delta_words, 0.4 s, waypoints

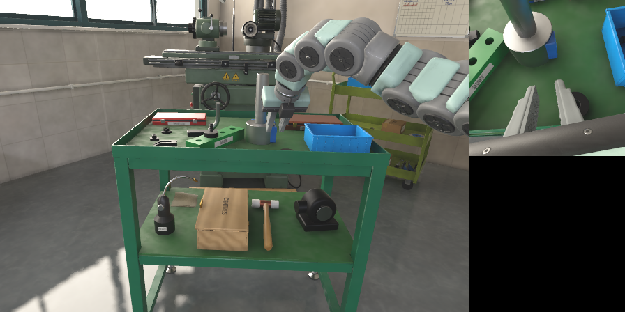R 120 230 847, -6 76 64, 100 0 10, 25. Base. Camera 316, 1 35 93, 100 -2 0

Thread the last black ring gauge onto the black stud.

R right 35 down 12 near 7 cw 4 open 35 B500500500
